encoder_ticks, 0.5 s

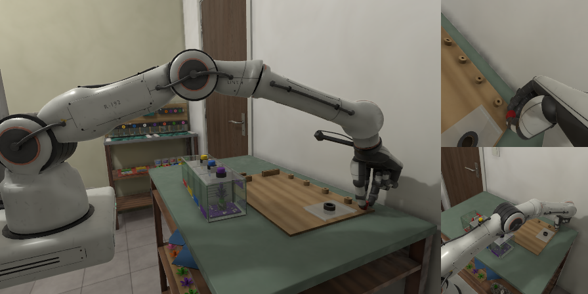R joints 16 64 47 18 48 -65, 887 -138 40, 0 0 -100, 95 31 0, 12, tips 22 49 176, 34 84 178, 8 82 177, -14 60 80, -31 59 72. Torso joints 515. Base. Camera 229 -618 353, 37 91 -19, 92 -38 -4
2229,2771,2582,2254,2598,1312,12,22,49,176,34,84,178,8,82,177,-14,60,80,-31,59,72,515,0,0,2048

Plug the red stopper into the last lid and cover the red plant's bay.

2245,2719,2636,2318,2635,1186,0,25,79,164,30,66,171,8,69,171,-15,62,79,-31,59,72,515,0,0,2048
